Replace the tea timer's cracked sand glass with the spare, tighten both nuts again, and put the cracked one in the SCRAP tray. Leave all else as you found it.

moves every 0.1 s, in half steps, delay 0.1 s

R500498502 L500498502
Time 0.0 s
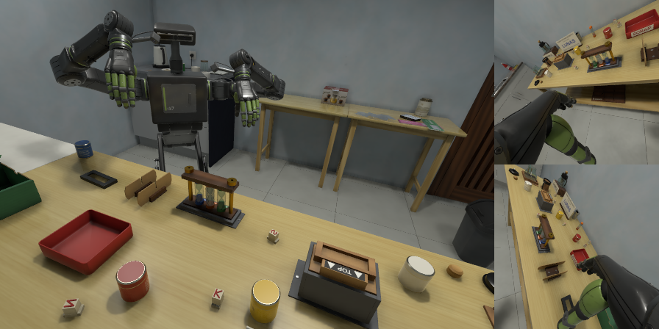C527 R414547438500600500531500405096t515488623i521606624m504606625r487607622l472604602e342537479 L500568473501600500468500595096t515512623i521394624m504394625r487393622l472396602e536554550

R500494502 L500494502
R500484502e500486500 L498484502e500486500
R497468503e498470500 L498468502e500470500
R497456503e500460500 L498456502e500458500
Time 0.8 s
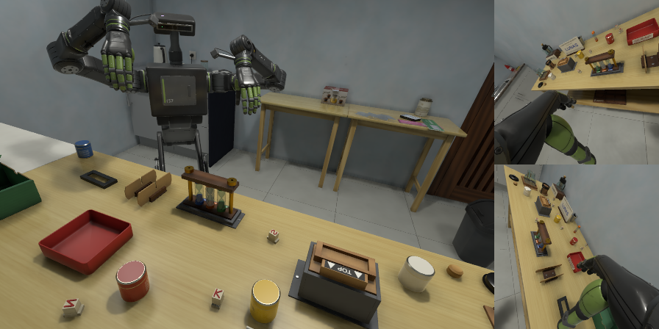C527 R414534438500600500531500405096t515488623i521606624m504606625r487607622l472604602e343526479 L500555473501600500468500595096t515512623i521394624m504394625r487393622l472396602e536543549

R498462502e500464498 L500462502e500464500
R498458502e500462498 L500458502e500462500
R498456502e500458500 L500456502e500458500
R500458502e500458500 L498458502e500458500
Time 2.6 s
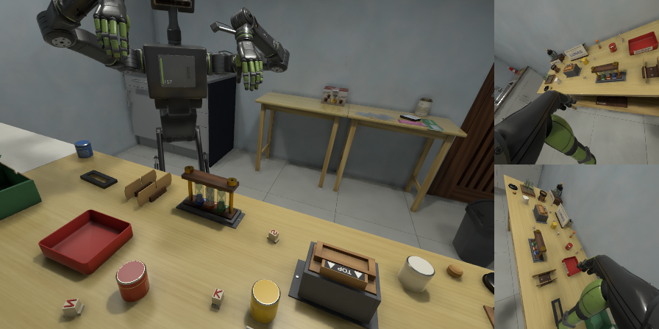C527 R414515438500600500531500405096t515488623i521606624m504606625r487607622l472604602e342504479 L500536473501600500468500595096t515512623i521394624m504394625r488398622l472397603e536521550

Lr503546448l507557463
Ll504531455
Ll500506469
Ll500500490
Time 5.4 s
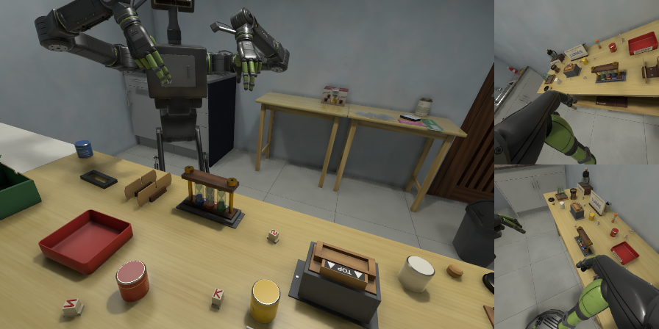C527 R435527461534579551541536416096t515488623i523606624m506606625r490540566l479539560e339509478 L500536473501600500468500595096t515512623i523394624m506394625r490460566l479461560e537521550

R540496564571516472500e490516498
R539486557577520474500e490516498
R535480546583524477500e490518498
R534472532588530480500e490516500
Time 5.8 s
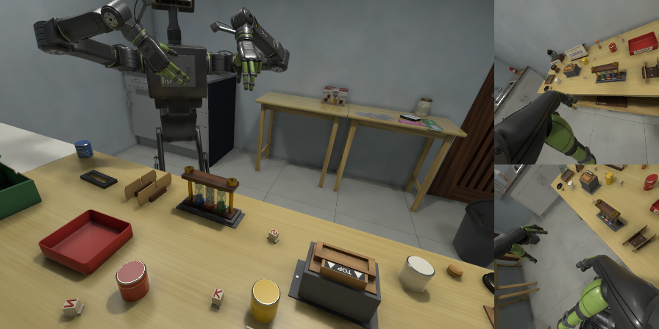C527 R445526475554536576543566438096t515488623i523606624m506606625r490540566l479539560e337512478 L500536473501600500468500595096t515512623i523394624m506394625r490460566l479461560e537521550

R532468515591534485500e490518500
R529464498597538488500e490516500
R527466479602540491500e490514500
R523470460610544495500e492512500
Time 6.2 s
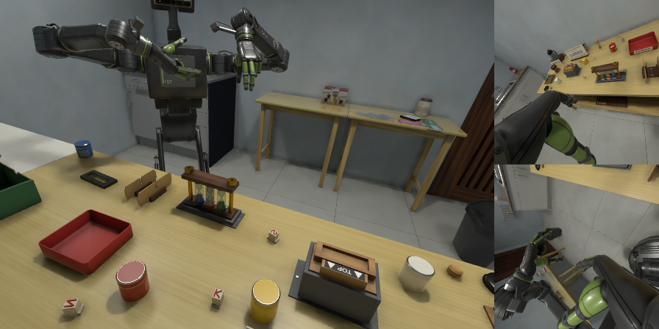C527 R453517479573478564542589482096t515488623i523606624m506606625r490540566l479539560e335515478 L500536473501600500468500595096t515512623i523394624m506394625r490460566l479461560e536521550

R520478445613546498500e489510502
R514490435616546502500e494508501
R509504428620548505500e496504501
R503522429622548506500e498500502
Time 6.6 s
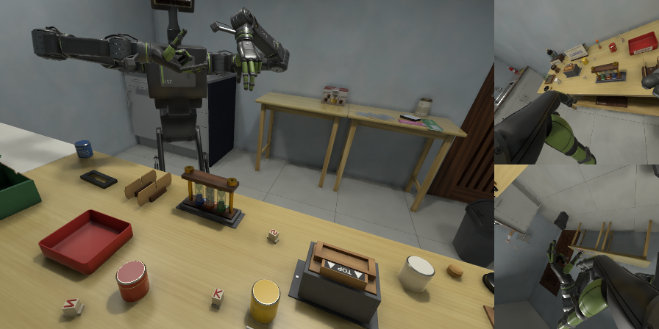C527 R458511464585447500548577542096t515488623i523606624m506606625r490540566l479539560e333517478 L500536473501600500468500595096t515512623i523394624m506394625r490460566l479461560e536521550

R496538434623548506500
R487554444621546507500
R480568459619546507500
R474578476615546508500
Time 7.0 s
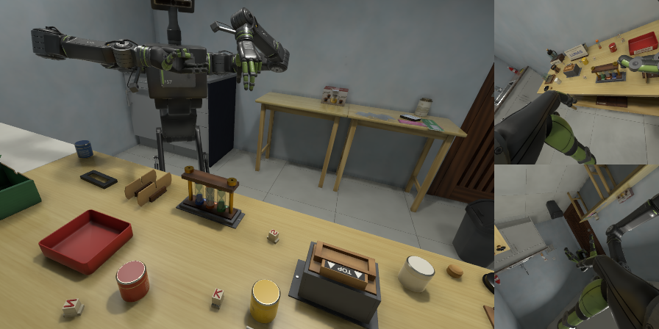C527 R457521447575484436566525571096t515488623i523606624m506606625r490540566l479539560e332516479 L500536473501600500468500595096t515512623i523394624m506394625r490460566l479461560e536521550

R470582496610546509500
R467582511604546512500
R462582525597546515500
R460576536589544515500e504492501
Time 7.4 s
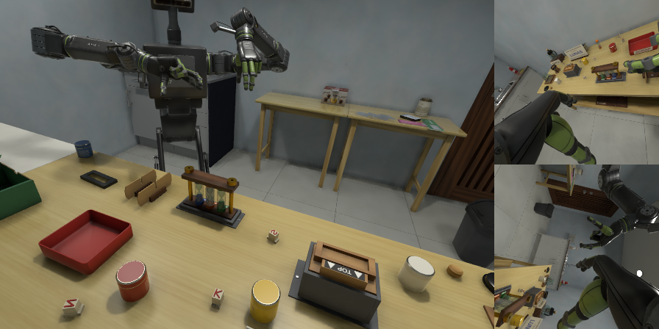C527 R450541444548549427587479544096t515488623i523606624m506606625r490540566l479539560e332516479 L500536473501600500468500595096t515512623i523394624m506394625r490460566l479461560e536521550

R460568543579542515500e500490502
R461558547570538517500e504490501
R461550549562536517500e502494500
R465540548552532517500e502496500
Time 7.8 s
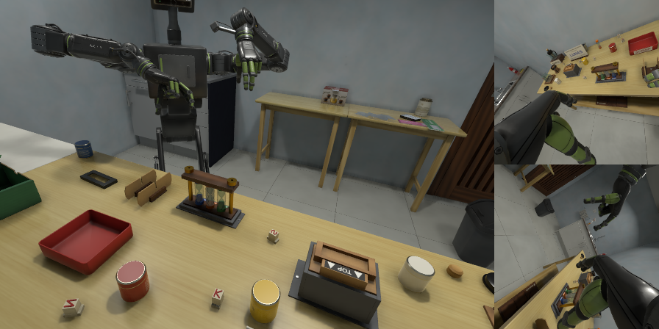C527 R441559454522589460597476500096t515488623i523606624m506606625r490540566l479539560e332514479 L500536473501600500468500595096t515512623i523394624m506394625r490460566l479461560e536521550

R468532544544528515500e502496500
R471524539536524514500
R477516530526518512500
R482512525520512510500
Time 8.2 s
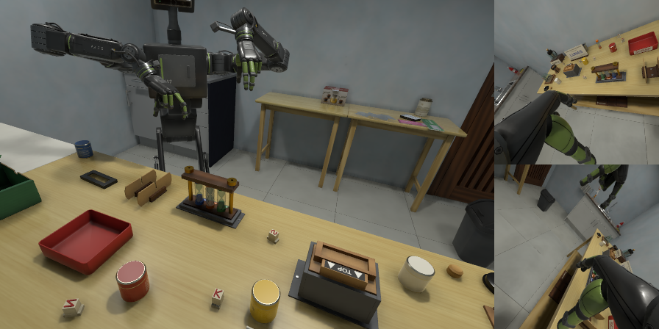C527 R433567464505599490596492473096t515488623i523606624m506606625r490540566l479539560e332513480 L500536473501600500468500595096t515512623i523394624m506394625r490460566l479461560e536521550

R490506516513508507500
R494500509
hold
R498498502500500500500
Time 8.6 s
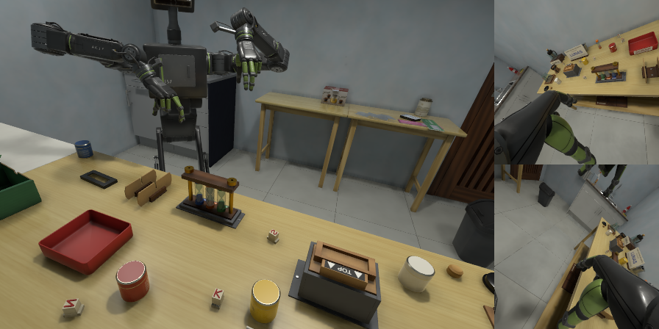C527 R431569468500600500594500466096t515488623i523606624m506606625r490540566l479539560e332513479 L500536473501600500468500595096t515512623i523394624m506394625r490460566l479461560e536521550

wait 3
R500498502
R499496504
hold
hold
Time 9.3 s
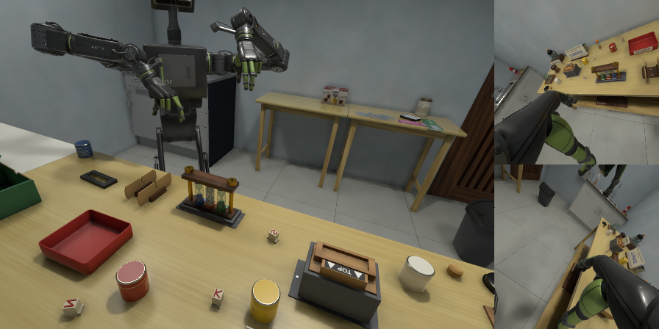C527 R431569469500600500594500466096t515488623i523606624m506606625r490540566l479539560e332513480 L500536473501600500468500595096t515512623i523394624m506394625r490460566l479461560e537521550

hold
Rt500511501i500485501m500488500 L489506504500506500500t500489501i500515501m500512500
R498498500 L478514506500514500500t500488501
Rt500513501i500488500m500488500 L468524507500522500500t500487501i501512500m500512500
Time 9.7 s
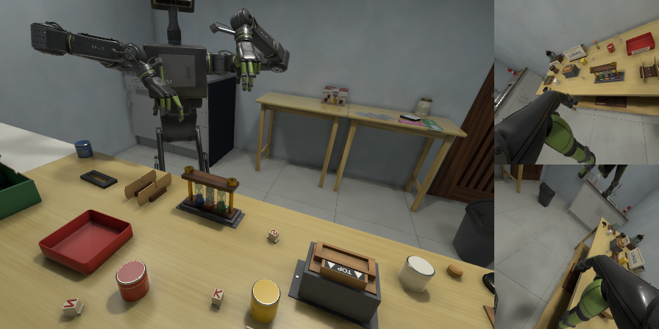C527 R431568469500600500594500466088t515494624i523596626m506599625r490540566l479539560e332513480 L498537473501600500471500596088t515506624i523404626m506401625r490460566l479461560e537521550

Rt500512500i501489500m500488500 L459532508500530500500t500488500i501511500m500512500
Rt500512500i501488500m500488500 L455538509500534500500t500488500i500512500m500512500
Rt500511500i500488500m500488500 L453540510500534502500t500489500i500512500m500512500
Rt500511500i500490500m500488500 L452538512500534502500t500489500i500510500m500512500
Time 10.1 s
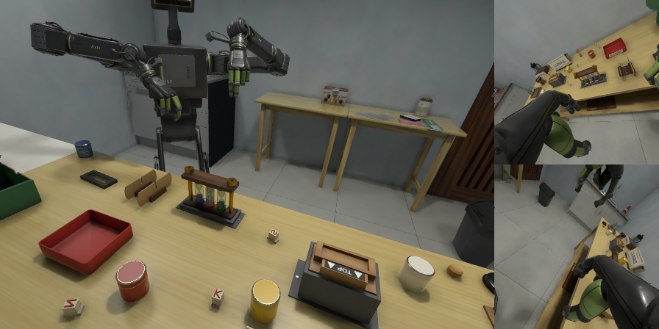C527 R431569468500600500594500466058t515509624i524580626m506584625r490540566l479539560e332513480 L490544475501600500493500600058t515490624i524420626m506416625r490460566l479461560e537526550

Rt500510500i500495500m500493500 L453538510500534500500t500490500i500505500m500505500
Rt500503500i500497500m500495500 L451538510500534500500t500497500i500503500m500505500
Rt500503500m500497500 L451538510500534502500t500497500m500503500
Ri500497500 L453538510500534502500t500498499i500503499m500503499
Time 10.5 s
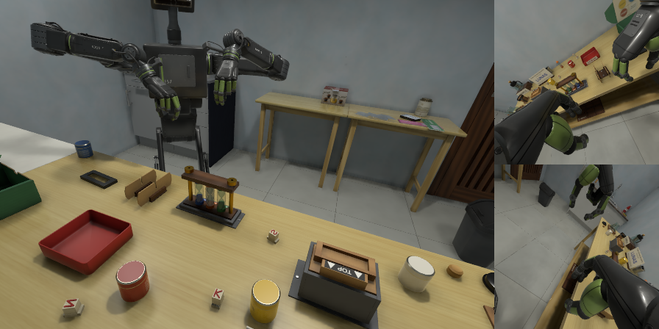C527 R431569468500600500594500466040t515518625i524573626m506574625r490540566l479539560e332513480 L479553476501600500518500598040t515481625i524427626m506425625r490460566l479461560e537531549

Rt501512498i499493499m500494498r500501498l500500498 L453540510500536500500t501488498i499507499m500506499r500500498l500500498
Rt500504499i500498499m500498499r500500499l501500500 L453540510500536500500t500497500i500502500m500502500r500500499l501500500
Rt500499500i500502500m500501500r500500501 L453538508500534502500t500492499i500503500m500505499r500500498l500500499e492518488
Rr500500501l500500501 L459532508500530502500t499505501i500496501m501498501r500500501l500500501
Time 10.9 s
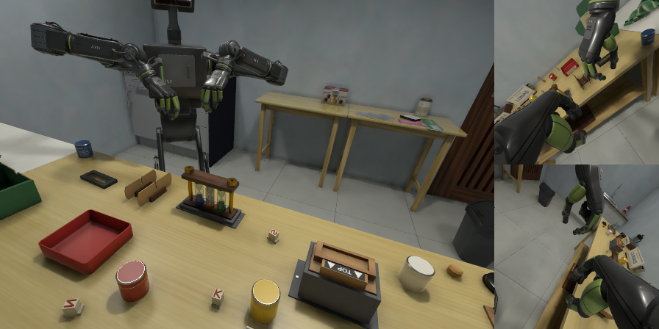C527 R431569468500600500594500466029t516525623i523569625m506570624r490540565l479539559e332513480 L469562478501600500543500590029t516474624i523431625m506430625r490460565l479461559e536537547

L465528509500526500500
L474520507500518500500
L483512504500512500500i500499500
L491504502
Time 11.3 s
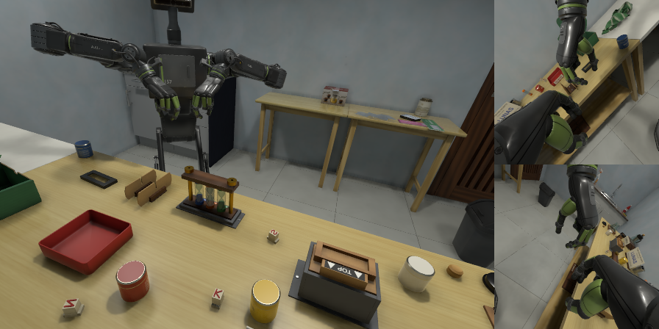C527 R431568468500600500594500466035t515522624i524572625m506572625r490540566l478539560e332513480 L462568479500600500558500581035t515478624i523428626m507428626r490460566l479461559e535540545

hold
L500498502
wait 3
L499496504
hold
hold
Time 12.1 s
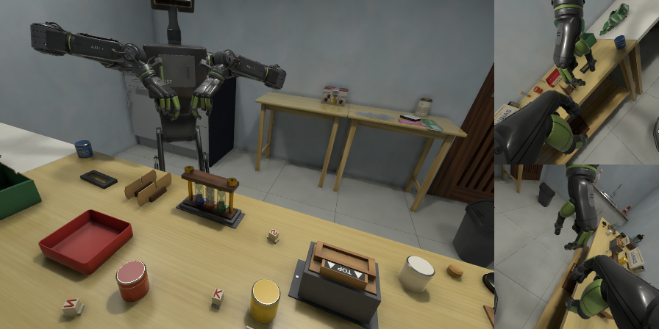C527 R431569468500600500594500466035t515522624i524572625m506572625r490540566l478539560e332513480 L462568479500600500559500581035t515479624i523428626m507428626r490460566l479461559e534540544

hold
B501501499
B504505495
B509512490
B514518484
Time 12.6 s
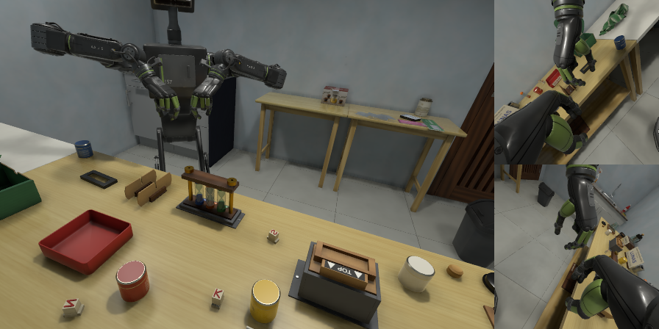C527 R430568468500600500594500465035t515522624i524572625m506572625r490540566l478539560e332513480 L462568478501600500560500580036t515479624i523428626m507428626r490460566l479461559e535540543

B519524479
R506500501500500500500 B524529474
B528534470
B532538465
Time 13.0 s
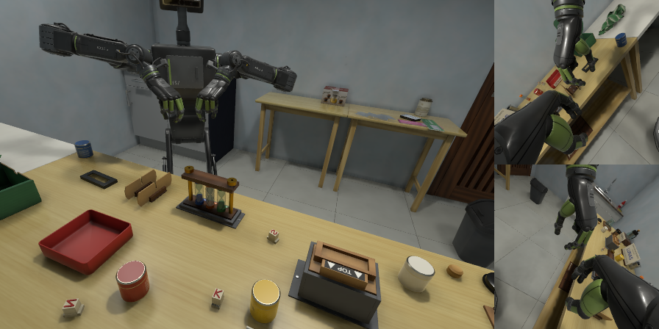C527 R437569462500600500591500459035t515522624i524572625m506572625r490540566l478539560e339513480 L469568470500600500565500576036t515479624i523428626m507428626r490460566l479461559e545540532

B536542462
B539546458
B541548456
B544551453
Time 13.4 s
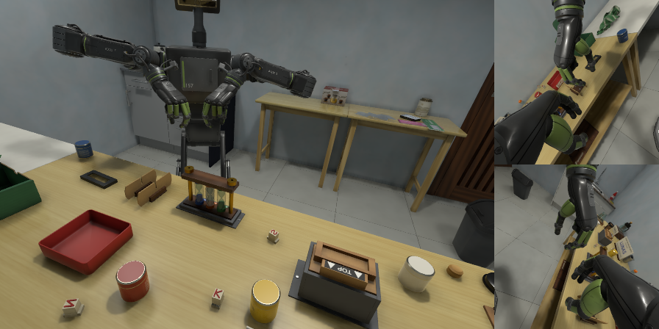C527 R446569450500600500586500449035t515522624i524572625m506572625r490540566l478539560e349513480 L478568454500600500574500567036t515479624i523428626m507428626r490460566l479461559e560540507

B545553452
B546554451
B547554450
B547554450
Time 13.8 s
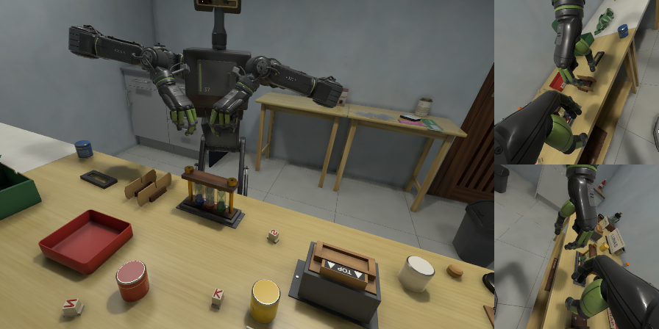C527 R455569434500600500577500436035t515522624i524572625m506572625r490540566l478539560e364513478 L488568434500600500583500556036t515479624i523428626m507428626r490460566l479461559e576540475

B545553451
B545552452
B543550454
B540548456
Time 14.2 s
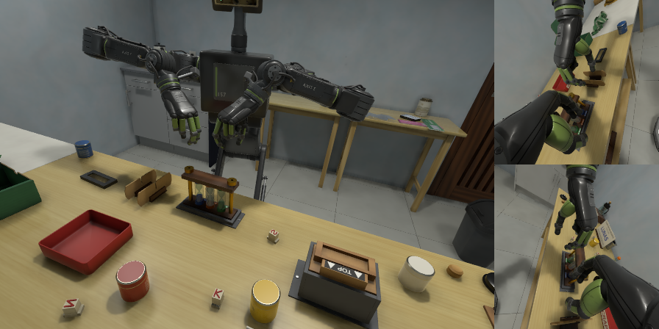C527 R461569417500600500567500426035t515522624i524572625m506572625r490540566l478539560e377513474 L494568412500600500590500543036t515479624i523428626m507428626r490460566l479461559e587540439

B537544459
L497496505500500500500 B534541463
B531536467
B526531472
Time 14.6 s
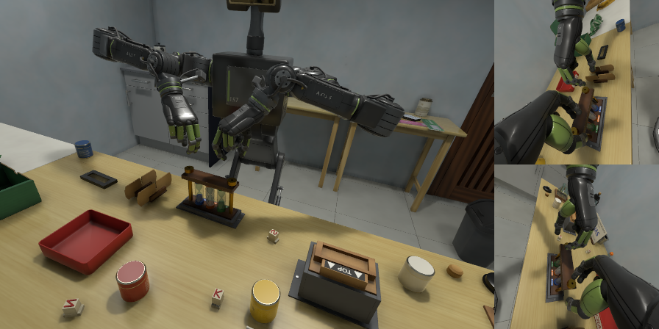C527 R464569403500600500558500418035t515522624i524572625m506572625r490540566l478539560e388513469 L496568394500600500595500532036t515479624i523428626m507428626r490460566l479461559e592540408

B521526476
B516521481
B512515487
B508509492
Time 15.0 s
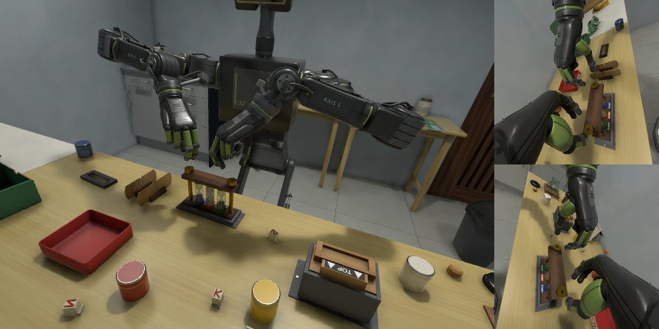C527 R465569395500600500552500415035t515522624i524572625m506572625r490540566l478539560e395513466 L496568384500600500597500525036t515479624i523428626m507428626r490460566l479461559e593540390

L500498502
R497498503
hold
hold
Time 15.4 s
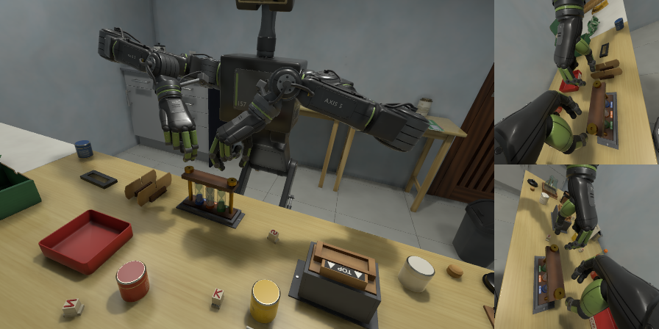C527 R465569394500600500551500414035t515522624i524572625m506572625r490540566l478539560e396513465 L496568382500600500597500524036t515479624i523428626m507428626r490460566l479461559e593540386

hold
hold
hold
hold
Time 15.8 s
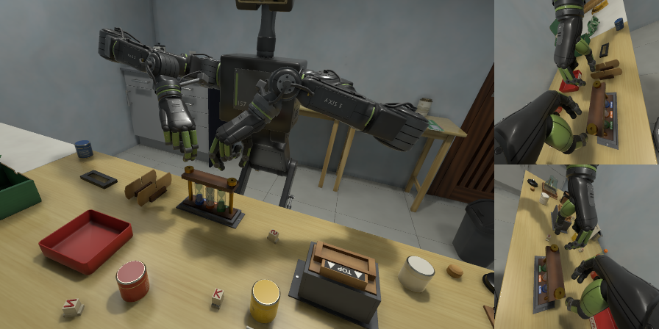C527 R465569393500600500551500414035t515522624i524572625m506572625r490540566l478539560e396513465 L496568382500600500597500525036t515479624i523428626m507428626r490460566l479461559e593540386

hold
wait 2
R504508509500502500500 L503512505500502500500
R507522516 L506526509
R506534518500504500500 L506536509500502500500
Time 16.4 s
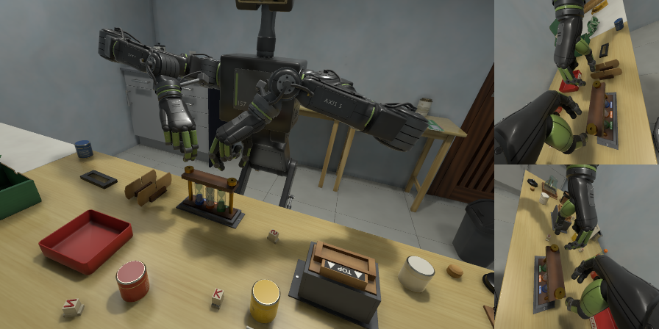C527 R465569394500600500551500414035t515522624i524572625m506572625r490540566l478539560e396513465 L496569382500600500597500524036t515479624i523428626m507428626r490460566l479461559e593541386

R505538515 L507540508500502500500
R504532511 L505534505500502500500
R501522504 L502524502
R502510502
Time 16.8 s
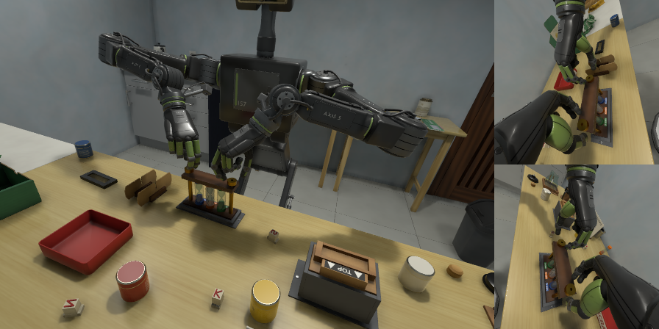C527 R466577397500600500549500413035t515522624i524572625m506572625r490540566l478539560e395517465 L497577384500600500597500523036t515479624i523428626m507428626r490460566l479461559e596545388

R502502502
hold
hold
L500498502
R500500502 L500502502
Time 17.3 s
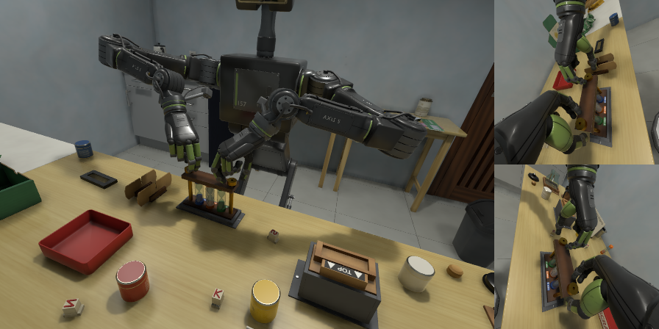C527 R466579397500600500549500413035t515522624i524572625m506572625r490540566l478539560e395517465 L497579384500600500597500522036t515479624i523428626m507428626r490460566l479461559e596546388

R500504502 L500506502
R500506502 L502506502
R502508500 L502506502
R502508500 L502508502
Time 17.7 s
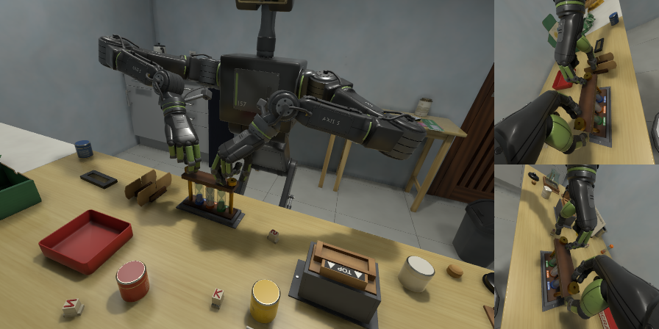C527 R466580397500600500549500413035t515522624i524572625m506572625r490540566l478539560e395518465 L497580384500600500597500522036t515479624i523428626m507428626r490460566l479461559e596546388

R502506502 L502508502
R500504502 L502506502
R500498502 L502498502
Lm499499500
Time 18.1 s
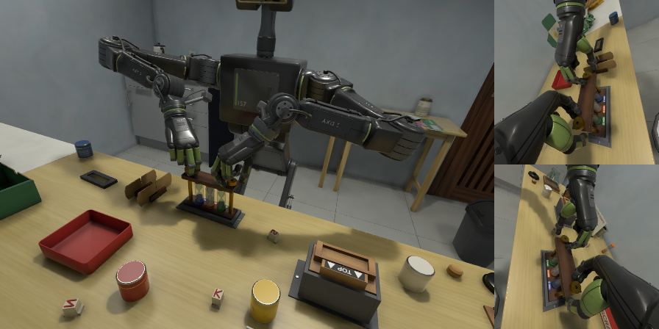C527 R466581397500600500549500413035t515522624i524572625m506572625r490540566l478539560e395519464 L497582384500600500597500522035t515479624i523428626m507429625r490460566l479461559e596547388

L500498502
hold
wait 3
R502500502
R502504502
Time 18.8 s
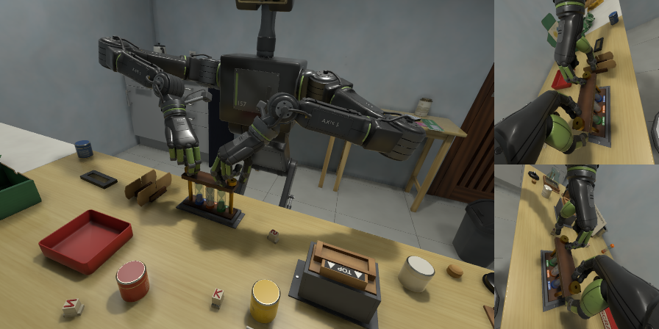C527 R466581397500600500549500413035t515522624i524572625m506572625r490540566l478539560e395519464 L497581384500600500597500522036t515479624i523428626m506428625r490460566l479461559e596547388

R502508502
R502508502
R500498502i500501500
hold
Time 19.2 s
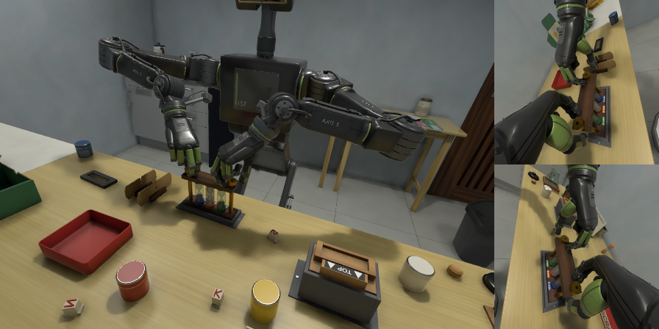C527 R466582397500600499549499413035t515522624i523571625m506572625r490540566l478539560e395519464 L497581384500600500597500522036t515479624i523428626m506428625r490460566l479461559e596547388

R500498502i500501500
Lm501500500
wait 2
R500496500t500505500i500496500m500496500 L500496500t500495500i500506500m500505500
R499494496 L500494500
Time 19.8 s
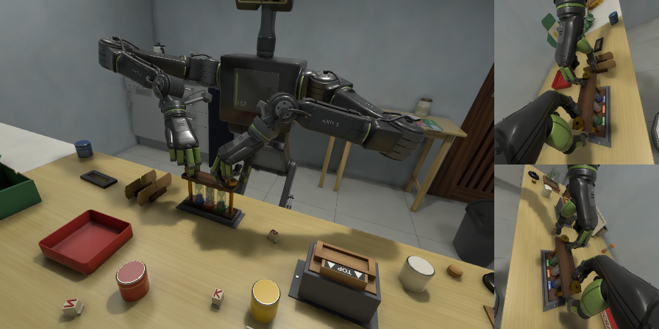C527 R466582397500600500549500413036t515522624i523572625m506572625r490540566l478539560e395519464 L497581384500600500597500522035t515479624i523428626m507428625r490460566l479461559e596547388

Ri500496500m500496500 Lt500495500i500506500m500505500
R500498500t500504500i500496500m500496500 L500498502t500495500i500506500m500505500
Ri500496500m500496500 Lt500496500i500506500m500505500
Rt500504500i500496500m500496500 Lt500495500i500502500m500505500
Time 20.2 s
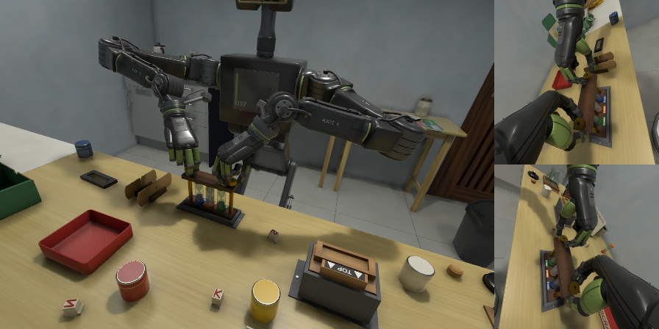C527 R466581396500600500549500413024t515528624i523566625m506566625r490540566l478539560e395519464 L497581383500600500597500522022t515472625i524436626m507435625r490460566l479461559e595547388

Rt500504500i500496500m500496500 Lt501495499i500504499m500502499
Rt499500500i500501500m501500500 Lt502484495i499509497m499506497r500500498l500500498
Rt500509497i499496498m500496498r500500499l501500499 Lt502475491i498513495m499511495r500500497
Rt502519493i499491497m500491496r500500497l501500497 Lt502474490i498514495m499512495l501500497
Rt503525490i498487496m499488495 Lt502474490i497515495m500513495r500500497
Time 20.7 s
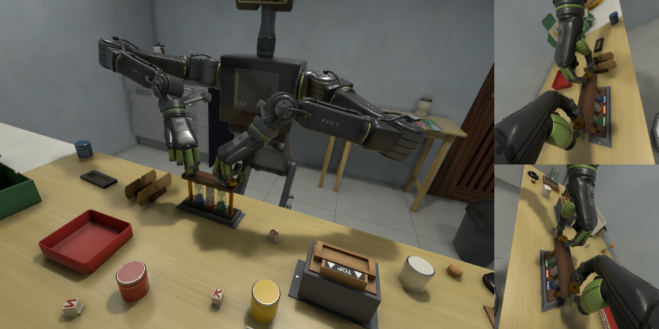C527 R466581396500600500549500413019t515530624i523565625m506564625r490540566l479539559e395519464 L497581383500600500597500522018t515470624i524438626m506437625r490460564l479461558e595547388

Rt502524491r500500497l501500497 Li497515495r500500497l501499498
R502498500500498500500i498487496m499488495r500500497l501501497 L502498502500498500500r500500497l500500498
R502496500500484500500r500500497 L500498500500484500500r500500497l500500498
R502496498500468500500r500500497l500500498 L500500500500468500500
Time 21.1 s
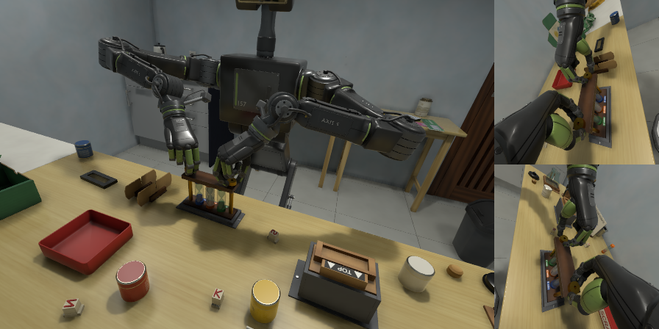C527 R466581396500600500551500414017t516531624i523564625m505563625r490540561l479540555e395519464 L497581383500600500597500525017t515469624i524438626m507437625r491460560l479460555e596547388

R502498500500460500500r500501497l500500498 L500500500500460500500r500499497l500499498
R502498500500454500500 L500500500500454498500
R502498500500446500500 L500500500498448498500
R502498500500438500500r500501498l500501499 L502500500498440498500t506474490r499499499l500499498
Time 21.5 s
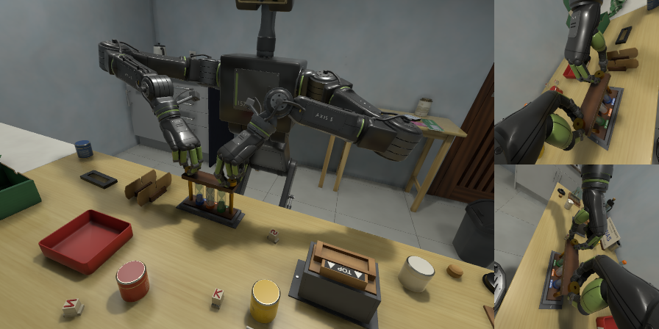C527 R466581396500600500575500434017t516531624i523564625m505563624r490541558l479540553e394521464 L496581383500600500584500554017t513470624i524439625m507437625r491459557l479460552e593547387

R502496502500428500500 L502500500500428498500
R502496502500424498500t501518494i499491498m500492497e518526465 L502500498498424498500t505480493i498510496m499510496l500500499
R502496502498448498500t500506498i500497499m500497499r500500501l500499500 L502500500498450500500t501493498i499504499m500503499r501500500l500500501
R502496502498480500500t500499500i500501500m500501500r500499501l500499501 L502500500500480500500t499501500i500499500m500498500
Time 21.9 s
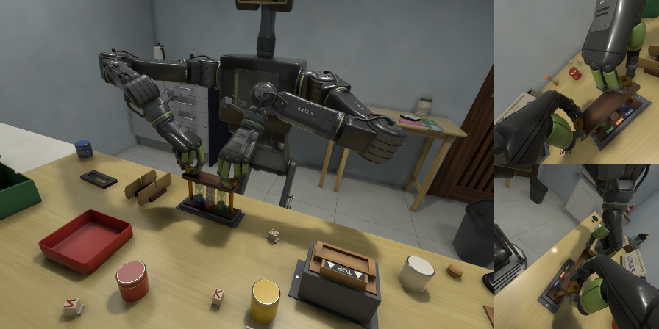C527 R466581396500600501598500479018t516531624i524564625m505563625r490542557l479541552e397528458 L496581383500600500548500588018t514471624i524439625m506437625r490459557l478459551e583548384

R503496503500496502500t500497500i500503500m500503500 Lt499502500i500496500m500496500l500500501
R504496501500494500500t500495500i500505500m500504500 L502498500500494498500t499504500i500495500m500494500
R502496500500468500500t500492500i500507500m500507500r500500502l501499502 L502496500500468498500t501508500i500489500m500492500r499500503l500500502e466494495
R500496502500440500500t499492500i500505500m501506500r500500506l501498503 L500496502500440498500t501506500i500491500r499501504l501503503e443470488
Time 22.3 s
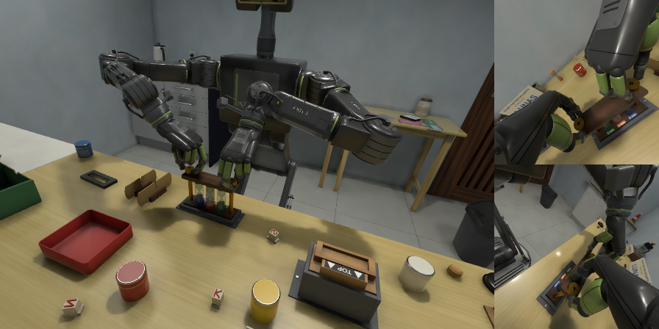C527 R466581396500600500599500487027t516526624i524568625m505567625r490541558l478540553e398528456 L497581383500600500540500592027t513475624i524434625m507432625r491459557l478459552e580548384

R500496500500426500500t500496500l500500505 L500498502498426500500t502503500i500495500m500497500r499501507l501502504e431444487
R500500502500428500500r500500504 L502498500498428500500l500500502e434434492
R502496502500454500500l500501503 L502496500498454500500i500501500r500500504l500500502
Rr500500502 Ll500500502e482484500
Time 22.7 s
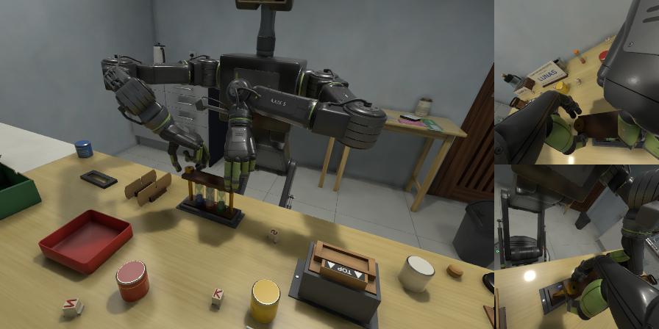C527 R466581396500600500593500536037t515521624i524572625m506572625r491541564l478539558e405531447 L496581383500600500492500600037t515479624i524427625m507427625r490460564l478460556e567538381

Lr500500502
Rl500500501 L502496502500500500500r500500501l501500502
hold
hold
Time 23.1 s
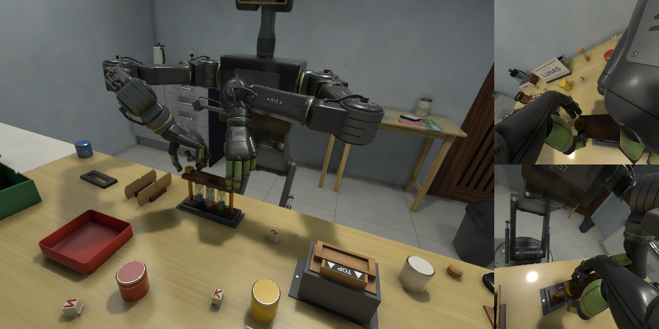C527 R466580396500600500592500539037t515521624i524572625m506572625r491541566l478539559e406531446 L496580383500600499488501599037t515479624i524428625m507427625r490460566l479461559e565536381

hold
hold
R502500502500546502500 L503500503502546500500e549470500
R500500502498592502500 L503500503504592501500
R502498502498608500500 L503496505502608502500
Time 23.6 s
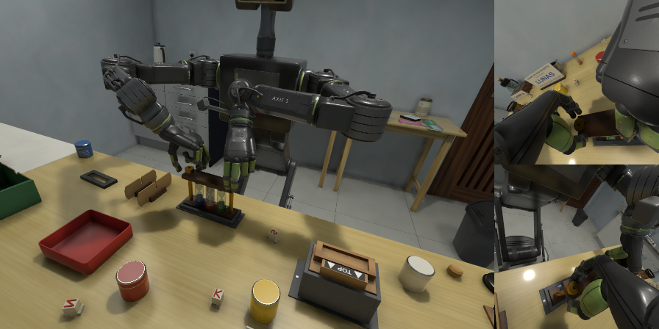C527 R465581396499600500599501517037t515521624i524572625m506572625r491541566l478539560e404530448 L496581383501600500511500599037t515479624i524428625m507427625r490460566l479461559e569534381

R503498503498606500500e461462565 L501498506501608504500
R502496502500594500500 L502494502499596504500
R502496502500578500500e491448531 L502494500499580504500
R502498500500572500500 L500496498501572504500
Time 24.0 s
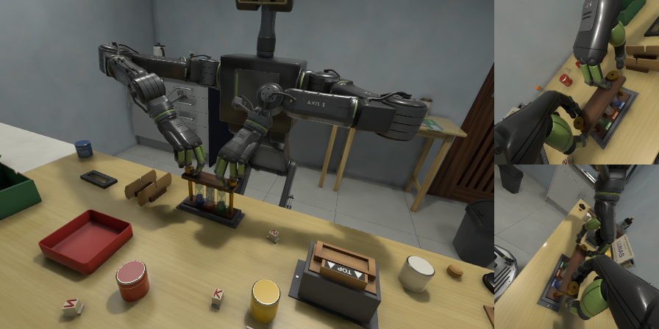C527 R466581396499600500585501447037t515521624i524572625m506572625r491541566l478539560e395523461 L497580383501600500575499566037t515479624i524428625m507427625r490460566l479461559e590534385

R500500502500570500500 L498496498501568504500
R501498504500568500500e500498500 L500496500499566504500
R502498502498568500500e498532489 L500496500500566502500
R500498500498572500500e503544478 L500498500500570502500
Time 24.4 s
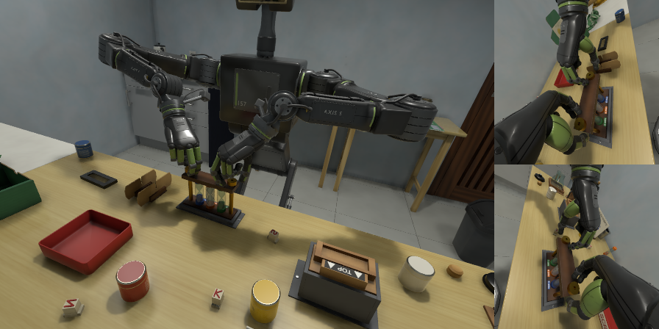C527 R466581396499600501548501413037t515521624i524572625m506572625r491541566l478539560e396516464 L497580383500600500598500521037t515479624i524428625m507427625r490460566l479461559e597535387

R500498498498580500500 L498498500500580502500
R500496500500586500500 L500498500498586502500e461546490
R502496500500596502500 L502496502498596502500
R502498500500606502500t500502500i500498500m500498500 L502498502500604500500t500498500i500502500m500502500
